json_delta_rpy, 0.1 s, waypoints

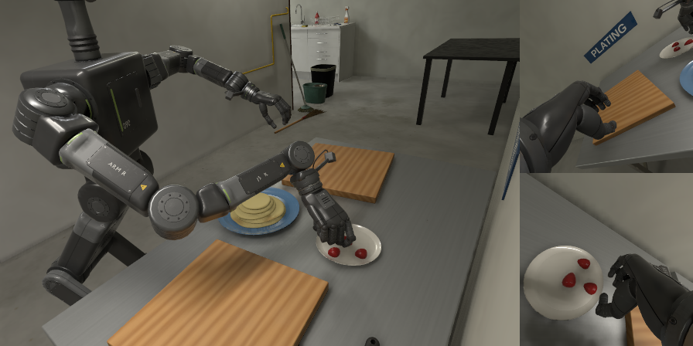R 601 -167 51, 0 -1 -100, 71 -71 0, 22, tips 16 21 106, 17 73 108, 6 44 74, -10 40 66, -21 39 60. L 440 341 176, 38 -14 -91, -86 32 -41, 32, tips 15 -23 124, 21 -70 125, 4 -71 125, -13 -71 122, -28 -72 110. Base. Camera 547 -786 579, -15 87 -47, 99 13 -8

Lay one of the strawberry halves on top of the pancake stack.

{"right": {"position": {"x": 1.3, "y": 2.7, "z": -16.3}, "thumb": {"thumb_x": 0.0, "thumb_y": -0.8, "thumb_z": 0.0}, "index": {"index_x": -0.4, "index_y": 0.3, "index_z": -0.2}, "middle": {"middle_x": 0.0, "middle_y": 0.0, "middle_z": -0.6}, "ring": {"ring_x": 0.0, "ring_y": 0.0, "ring_z": -0.5}, "little": {"little_x": 0.1, "little_y": -0.6, "little_z": -0.8}}, "left": {"rotation": {"roll": -0.2, "pitch": 0.0, "yaw": -0.3}, "grip": 0.34, "thumb": {"thumb_x": 0.1, "thumb_y": 0.2, "thumb_z": 0.0}, "index": {"index_x": 0.0, "index_y": -0.1, "index_z": 0.0}, "middle": {"middle_x": 0.0, "middle_y": -0.1, "middle_z": 0.0}, "ring": {"ring_x": 0.0, "ring_y": -0.4, "ring_z": 0.0}, "little": {"little_x": 0.0, "little_y": -0.2, "little_z": 0.0}}, "base": {"forward": 0.0, "left": -0.6, "turn_left": 0.1}}
